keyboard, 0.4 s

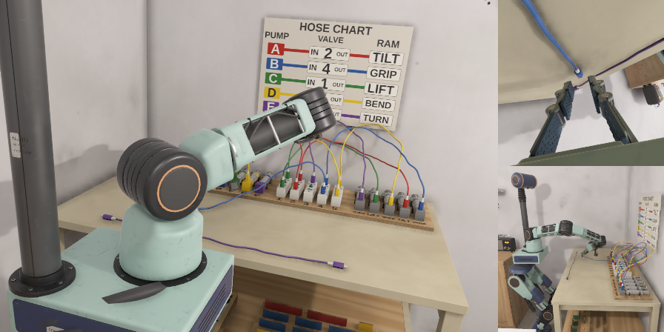R -183 453 1046, -72 57 -39, 48 0 -88, 30. Camera 1295, 2 31 95, 100 -7 0

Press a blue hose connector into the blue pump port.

> a4 f16 s2 q1 x6
